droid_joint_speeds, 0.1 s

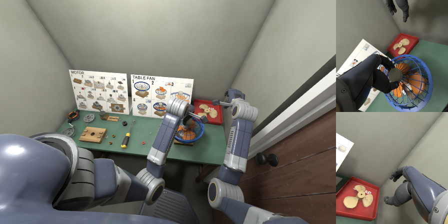R joints -22 29 22 90 -8 -52 0, 654 -152 252, 46 5 -88, 89 -5 46, 55, tips 15 12 124, 24 82 126, 7 82 125, -10 40 66, -21 39 59. L joints -51 27 34 102 -16 -86 -2, 496 32 202, 0 0 -100, -98 22 0, 38, tips 15 -20 124, 24 -74 125, 7 -72 126, -10 -43 56, -22 -42 51. Torso joints 705. Base. Camera 107 21 741, 60 18 -78, 29 -96 0

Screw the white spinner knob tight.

[0.00, 0.00, 0.00, 0.00, 0.00, 0.00, 0.00, 0.43, 0.000, 0.000, 0.000, 0.000, 0.000, 0.000, 0.000, 0.000, 0.000, 0.000, 0.000, 0.000, 0.000, 0.000, 0.000, -0.02, -0.13, 0.01, -0.07, 0.06, 0.17, 0.07, 0.77, 0.000, 0.000, 0.000, 0.000, 0.000, 0.000, 0.000, 0.000, 0.000, 0.000, 0.000, 0.000, 0.000, 0.000, 0.000, 0.000, 0.000, 0.000, 0.00]
